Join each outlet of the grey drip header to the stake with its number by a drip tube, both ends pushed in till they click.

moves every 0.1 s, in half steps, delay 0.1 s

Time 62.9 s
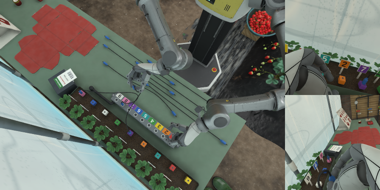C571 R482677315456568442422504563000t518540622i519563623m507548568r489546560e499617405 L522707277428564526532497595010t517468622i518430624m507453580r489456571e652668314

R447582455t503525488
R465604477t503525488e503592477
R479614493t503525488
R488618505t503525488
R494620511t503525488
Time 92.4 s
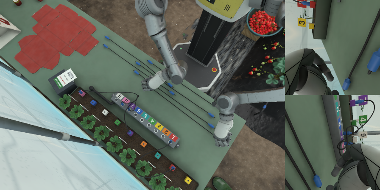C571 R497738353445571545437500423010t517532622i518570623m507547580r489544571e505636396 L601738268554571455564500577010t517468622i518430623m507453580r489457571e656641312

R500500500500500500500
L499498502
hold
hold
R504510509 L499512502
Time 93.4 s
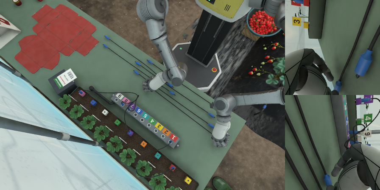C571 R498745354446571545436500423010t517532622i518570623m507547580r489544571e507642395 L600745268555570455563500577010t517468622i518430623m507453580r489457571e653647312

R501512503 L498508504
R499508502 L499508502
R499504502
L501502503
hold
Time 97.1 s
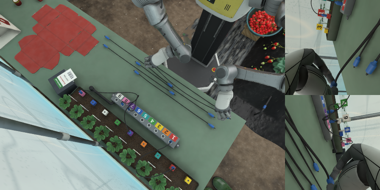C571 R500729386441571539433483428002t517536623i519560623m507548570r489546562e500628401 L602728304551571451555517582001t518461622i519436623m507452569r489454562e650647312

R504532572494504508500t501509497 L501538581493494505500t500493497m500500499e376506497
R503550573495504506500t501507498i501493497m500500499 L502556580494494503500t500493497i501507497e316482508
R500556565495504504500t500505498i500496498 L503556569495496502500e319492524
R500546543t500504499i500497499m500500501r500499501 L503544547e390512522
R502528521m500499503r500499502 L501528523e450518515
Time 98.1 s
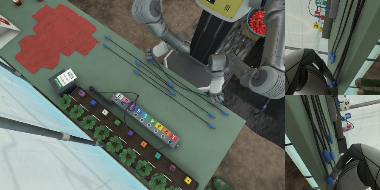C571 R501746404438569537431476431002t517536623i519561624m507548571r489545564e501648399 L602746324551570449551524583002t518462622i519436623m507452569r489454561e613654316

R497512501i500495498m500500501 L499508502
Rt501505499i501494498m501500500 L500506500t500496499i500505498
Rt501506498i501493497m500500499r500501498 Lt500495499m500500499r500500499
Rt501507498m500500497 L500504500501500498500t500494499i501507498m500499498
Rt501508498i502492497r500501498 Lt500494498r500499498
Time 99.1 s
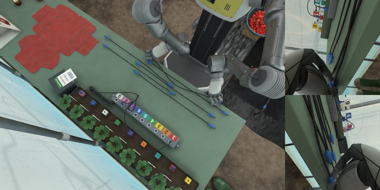C571 R501746403439570536431476432002t517536622i519560623m507548569r489546561e500644399 L601746324550571450550523583000t518461622i519437623m507452569r489454562e614650315

R506398454481500479500t502520492i504481489r500501498 L465404480514500525500t501484494i502515492m500499497r500499498e556384491
R510394442479498476500t502518493i504483491m500501498 L456400475517500529500t501489496i502511495e587396493
R509400430477498475500t502518493 L448406471517500529500t501489496i502511495m500500499e619432492
R510410420477498475500t502518493 L442414463517500529500t501486495i502513494e614448498
R509420412477498475500t502518493i504483490 L438420459516500531500t502484493i503516491e583446509
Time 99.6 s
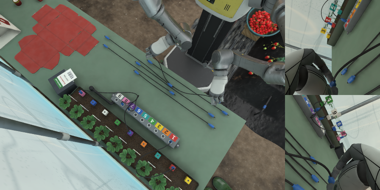C571 R503721387454586522427477435002t517536622i519560623m507549567r489547560e492615411 L589723318532587462545522587001t518461622i519437623m507451567r489453560e638628313

R510430406475498474500t502518493 L431426455516502531500t502481492i504518490e561446513
R510438402475498474500t502521491i504481488 L425436454517502532500t502479490i504521488e547458513
R512448398477498475500t503523490i505479486 L421444452517500532500t503476489i505522487e531474509
R512458394477498475500t503526488i505477484 L417452451517500532500t503475488i505523486e517486506
R512468389475498474500t503527488i505476484 L414460449516500531500t503475488e504494502
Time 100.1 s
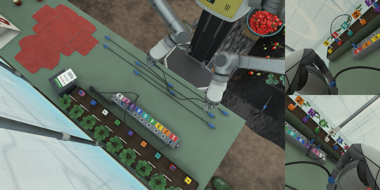C571 R507705359475597502423482439002t517536622i519560623m507549567r489547560e488606419 L569707306507597477539519590000t518461622i519437623m507451567r489453560e649617316

R513476387475498474500t503527488 L412470448516500531500t503475488e492504498
R513482387475498474500t503527488 L410476447516500531500t503475488e485512494
R513484387475498474500t503527488m500500501 L413482446517502532500t503475488e477520493
R513486387474498476500t503526488 L412484448517502532500t503475488
R513490387474498476500t503526487i505475483 L410486447516500531500t503475488
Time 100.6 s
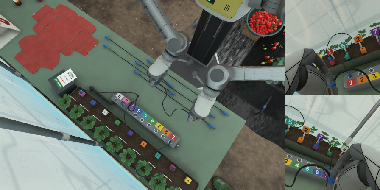C571 R512698328498598481420487441002t517537622i520560623m507549567r489547560e488614415 L544700292481598493536514592000t518461622i519437623m507451567r489453560e645619315

R513494387475498474500t503526488 L410490447516498531500t503475488
R511496387475498474500t503527488 L409492446517500532500t503475488e451542490
R511502387475498474500t503527488 L409494446517500532500t503475488e446544492
R512512389474498476500t503527488 L410498447516500531500t503475488e438554493
R510530393473500475500t503527488 L411506445516498531500t503475488i505524486e430562496
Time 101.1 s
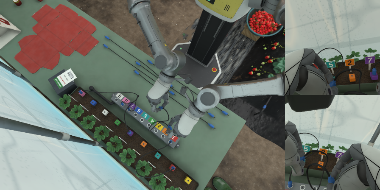C571 R516696296521590462419494441002t517537622i520560623m507549568r489547560e493629406 L518696278456589509533507594000t518460622i519437623m507451567r489453560e633629313

R509554404474500473500t503527488 L411518445517498532500t503475488e424574499
R507588429475498474500t503527488 L414536449516500531500t503475488e421588504
R516612456476498476500t503526488 L421558466515500528500t503475488i505524485
R523626478480498483500t503526488 L440588485511498522500t503474487
R524614492486496488500t503526488 L462594500508496515500t503474488
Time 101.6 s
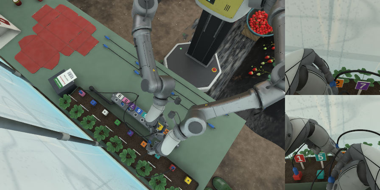C571 R517715275540573445419500441002t517537622i519560623m507549568r489547560e501655399 L497704265435573523534501594000t518461622i519437623m507451567r489453560e616648315

R509584505t503526487 L491574500t503474487
R507548508496500498500t503526487 L499544506t503474487
R506520510t502523490i504478486m500500499 L501518507499498502500t502478490i504521488
Rt502517493i503483490 Lt502483493i503516492m500500499r500500499
Rt501512496i502488494 Lt501488496i502512495
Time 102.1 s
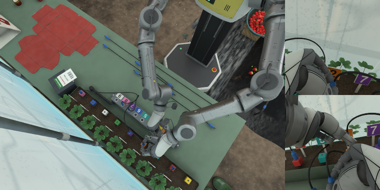C571 R519730274543569442420500441002t517537622i520560623m507549567r489547560e504664399 L494717265431569523532500595000t518461622i519437623m507451567r489453560e614661316

Rt501512496 Lt501488496
Rt501512496 Lt501488495m500500501r500500501
Lt501487495
R503496511 L503498508t501487495
Lt501487495
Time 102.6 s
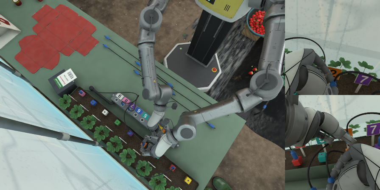C571 R519730274543569442419500441002t517536623i520560624m507549567r489547560e504664399 L494717265431569523532500595001t518461622i519436624m507451567r489453560e615661316

R502496510 Lt501487495
Lt501487495
Lt501487495
Lt501487495
R503502508503500499500 L502502505502500501500t501487495
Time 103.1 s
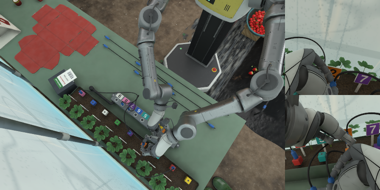C571 R519730274543569442419500441002t517536623i520560624m507549567r489547560e504664399 L494718265431569523532500595001t518461622i519436624m507451567r489453560e615661316

R501508507506500497500 L502510505506500501500t501487495
R501512507507500495500 L500514504508500502500t501487495
R502510505 L501512503t501487495
R502510505 L500510504500500500500t501487495
R501508507 L502508505t501487495
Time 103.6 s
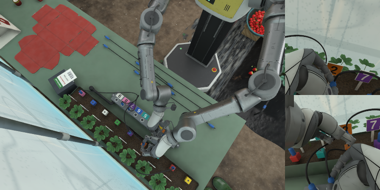C571 R519733274545570445420505441002t517536623i520560624m507549567r489547560e506667398 L494721265431567526532497595001t518461622i519436624m507451567r489453560e613662317

R503508508 L502510505t501487495
R501512507t502515494i502485492m500500501 L501514503t501486495i502514493
R502512505t503518493i503483490 L501516503t502483493i503517491
Rt503520492i503480488 Lt502481492i504519490
Rt503523491i504479487 Lt502478490i503521488
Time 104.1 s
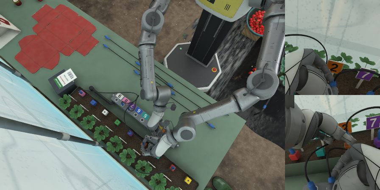C571 R519735275545570444420504441002t517536622i519560623m507549568r489547560e507669398 L494722265431567525532497595001t518461622i520437623m507451567r489453560e613664317

Rt503525489i505476485 Lt503476489i504523486
Rt504527488i505475484 Lt503473487i505525484
Rt504527488 Lt503473487
Rt504527488 Lt503473488
R502504505502500501500t505534483i507470477 Lt504466482i506530478
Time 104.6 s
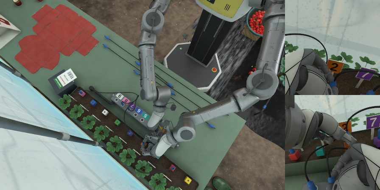C571 R520735275545570444420504441002t517536622i519560623m507549568r489547560e507669398 L494722265431567525532497595001t518461622i520438623m507451567r489453560e613664317

R502504505505500503500t505536481i507468475 L500506500501500498500t505464480i507532476
R503506504t506536480i508468474 L500508500502500496500t505464480
R500512504t506536481 L501514503t505464480
R500516504502500501500t506535481 L501520503t505464479
R500522504t506536481 L502528501t505464480
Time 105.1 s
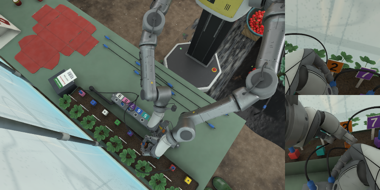C571 R520735275544572446420505441002t517537622i519561623m507549568r489547560e508669398 L494723265431568526532496595000t518460622i519437623m507451567r489453560e611663318

R500526504t506535481 L502534501t505464480
R500530504t505536480 L502536501t505464480
R500530504t505536480 L502530501t505465480
Rt505535481 Lt505465480
Rt504535481i507467475 L503530499t505465480
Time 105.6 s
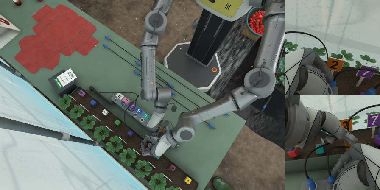C571 R520737275544572446420504441002t518537622i520561623m507549568r489547560e510671397 L494724265431567526532497595000t518460621i519436622m507451567r489453560e610665318

Rt504535481 Lt504465481
Rt504535481 L503530499t504465481
Rt504535481i507467475 Lt504465481
Rt504535481 Lt504465481
R499514506t502519493i503481490 L502522501501500498500t504468483i507530480m500500501r500501501
R501504507500500500500t500500499i500499500 L504508502500500500500t501483493i503518491m500501505r500502505
R500500509t500499500i500501500 L504500505t499501499i500501499m500502509r500503508
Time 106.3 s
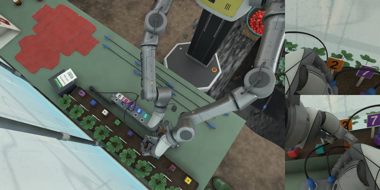C571 R520737275544572446419505441002t518537622i520561623m507549568r489547560e509670398 L494724265431567526532496595000t518460621i520437622m507452569r489454562e611665318

Rt500499500 L504500505t498508501i498494501m500500507r500500507
R497488519i500501500 L515494506t499508501i498492501m500500507r500501506
R491472536t500499500i500501500 L533480506t499507501i498493501m500500505r500501504e531486489
R487452561507498508500t500496500i500504500 L557470511495502493500t500502501i499498501e552460482
R488436588519496519500t499497500i499506500m500499505r500498504 L581466526488506480500
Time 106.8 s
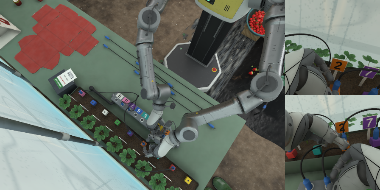C571 R517733281542574447419504441006t517534622i520564623m507549568r489547560e499661401 L500722265432569525532497595012t516469622i518429624m507453580r489457571e620662315

R491428605528492528500m500499506r500497507 L594468540482508466500t500499500
R492436611535490536500m500500506r500498508 L597478548476510454500i500501500
R485454612541490539500t500499500i499501500m500500506r500499506 L596488550474512450500
R474470611542492540500m500499505r500499504e489414517 L597498543475512449500e521408504
R465486610542492537500m500499504r500499503e494428515 L597506539476512447500e514418507
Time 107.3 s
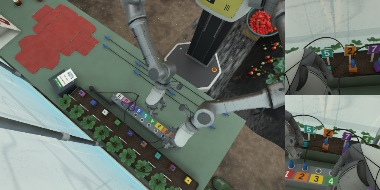C571 R513719310518595474423497436010t517532622i518570623m507548578r489544569e487634409 L527718275464593511540505592011t517468622i518430624m507453580r489457571e636638312

R461496610542492537500 L598508537474512446500e507432508
R457506610542490540500 L599512535474512446500e503446508
R453512609542490540500m500500501 L598516533473510448500e498456508
R452518606542492540500 L599522531473510448500e487468507
R450524605542492540500 L596526532472510445500e485482503
